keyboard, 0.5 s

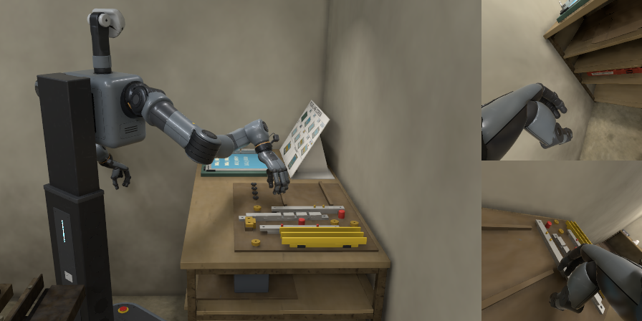R 139 641 1644, 0 100 1, 56 1 -83, 45, tips 17 16 123, 26 78 124, 6 78 124, -15 78 121. L -547 810 2083, 0 100 0, -62 1 -78, 30, tips 17 -24 124, 26 -70 125, 6 -70 125, -13 -41 66. Base. Camera 1597, 0 31 95, 100 -1 0

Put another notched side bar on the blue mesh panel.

R> d28 f9 s114 e26 x1
